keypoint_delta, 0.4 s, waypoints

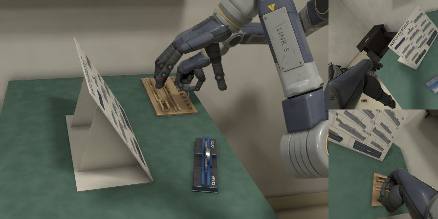R 97 589 1342, 0 100 4, -98 -1 20, 0, tips 18 38 106, 19 51 108, 6 44 67, -10 41 59, -21 40 54. L 65 334 811, 0 100 0, 99 0 -16, 96, tips 15 12 123, 21 -106 124, 4 -106 125, -13 -107 122, -28 -104 102. Base. Camera 676, 1 44 90, 100 -3 0

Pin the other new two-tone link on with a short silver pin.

R508500402499500502498500495t500503499i500497498m500500500r500500499l500500499 L500500500 B500500500
